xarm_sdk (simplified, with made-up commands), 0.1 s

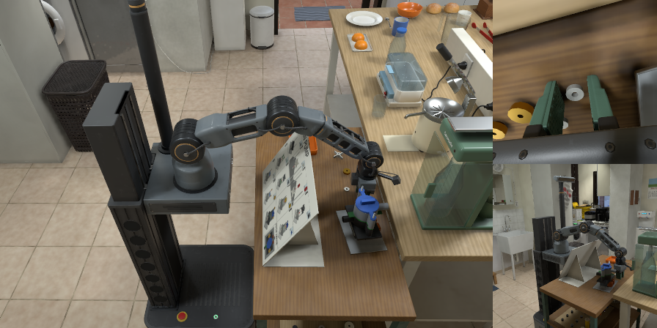R 656 -4 893, 1 0 -100, -6 -100 0, 30. Base. Camera 301 -969 1964, -4 72 -69, 100 2 -4
arm.set_servo_cartesian([656.5, -4.3, 893.2, -180.0, -0.4, -3.5])
arm.set_gripper_position(269)
base.move(0.0, 0.0, 0.0)

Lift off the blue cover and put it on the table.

arm.set_servo_cartesian([656.3, -5.0, 900.2, -180.0, -0.4, -3.2])
